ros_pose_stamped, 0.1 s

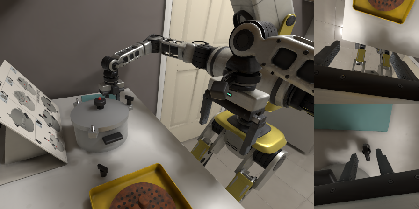R 396 -437 54, 0 0 -100, -99 -11 0, 40. L 320 130 254, 0 0 -100, 0 -100 0, 110. Base. Camera 638 317 501, -49 -72 -49, -85 52 7
right_pose: {position: {x: 0.3955, y: -0.4370, z: 0.0541}, orientation: {x: 0.746, y: -0.666, z: -0.001, w: 0.000}}
right_gripper: {position: 0.0398}
left_pose: {position: {x: 0.3199, y: 0.1301, z: 0.2544}, orientation: {x: 1.000, y: 0.000, z: 0.001, w: 0.000}}
left_gripper: {position: 0.1100}
base: {forward: 0.0000, left: 0.0000, turn_left: 0.000}

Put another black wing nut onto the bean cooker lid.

right_pose: {position: {x: 0.3955, y: -0.4370, z: 0.0431}, orientation: {x: 0.747, y: -0.665, z: 0.000, w: 0.000}}
left_pose: {position: {x: 0.3199, y: 0.1300, z: 0.2543}, orientation: {x: 1.000, y: 0.000, z: 0.001, w: 0.000}}
base: {forward: 0.0001, left: 0.0000, turn_left: 0.000}
